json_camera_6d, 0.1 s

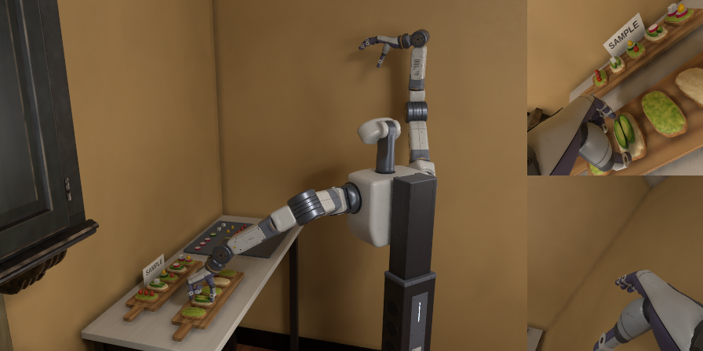R 479 -537 2041, -58 63 52, -62 -75 21, 96, tips 15 -12 123, 21 106 124, 4 106 125, -13 107 122, -28 104 102. L -222 434 1613, 2 97 25, 96 5 -27, 43, tips 15 -7 124, 15 -86 125, 7 -44 73, -10 -40 64, -22 -40 57. Base. Camera 871, -2 -97 -25
{"right": {"position": [0.479, -0.537, 2.041], "rotation": [-0.526, 0.201, -0.827, -0.624, -0.751, 0.214], "gripper": 0.096, "thumb": [0.015, -0.012, 0.123], "index": [0.021, 0.106, 0.124], "middle": [0.004, 0.106, 0.125], "ring": [-0.013, 0.107, 0.122], "little": [-0.028, 0.104, 0.102]}, "left": {"position": [-0.222, 0.434, 1.613], "rotation": [0.274, -0.244, 0.930, 0.961, 0.046, -0.271], "gripper": 0.043, "thumb": [0.015, -0.007, 0.124], "index": [0.015, -0.086, 0.125], "middle": [0.007, -0.044, 0.073], "ring": [-0.010, -0.040, 0.064], "little": [-0.022, -0.040, 0.057]}, "base": [0.000, 0.000, 0.000]}

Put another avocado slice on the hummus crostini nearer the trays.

{"right": {"position": [0.479, -0.537, 2.042], "rotation": [-0.526, 0.201, -0.827, -0.624, -0.751, 0.214], "gripper": 0.096, "thumb": [0.015, -0.012, 0.123], "index": [0.021, 0.106, 0.124], "middle": [0.004, 0.106, 0.125], "ring": [-0.013, 0.107, 0.122], "little": [-0.028, 0.104, 0.102]}, "left": {"position": [-0.222, 0.428, 1.612], "rotation": [0.274, -0.244, 0.930, 0.961, 0.046, -0.271], "gripper": 0.043, "thumb": [0.015, -0.007, 0.124], "index": [0.015, -0.087, 0.125], "middle": [0.007, -0.044, 0.073], "ring": [-0.010, -0.040, 0.066], "little": [-0.021, -0.040, 0.059]}, "base": [0.000, 0.000, 0.000]}
